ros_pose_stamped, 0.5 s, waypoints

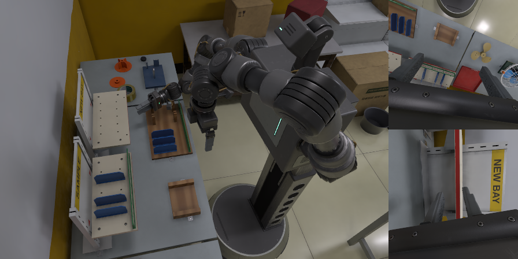R 517 -490 149, 96 26 -12, 7 18 98, 36. L 385 31 552, 0 0 -100, 0 100 0, 110. Base. Camera 612 548 1287, -22 -57 -79, -94 33 3
right_pose: {position: {x: 0.5168, y: -0.4899, z: 0.1490}, orientation: {x: 0.406, y: 0.629, z: 0.493, w: 0.443}}
right_gripper: {position: 0.0358}
left_pose: {position: {x: 0.3855, y: 0.0312, z: 0.5518}, orientation: {x: 0.000, y: -1.000, z: 0.000, w: 0.000}}
left_gripper: {position: 0.1100}
base: {forward: 0.0000, left: 0.0000, turn_left: 0.000}

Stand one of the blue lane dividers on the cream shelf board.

right_pose: {position: {x: 0.4755, y: -0.4479, z: 0.1424}, orientation: {x: 0.287, y: 0.820, z: 0.304, w: 0.391}}
right_gripper: {position: 0.0198}
left_pose: {position: {x: 0.3857, y: 0.0316, z: 0.5517}, orientation: {x: 0.000, y: -1.000, z: 0.000, w: 0.000}}
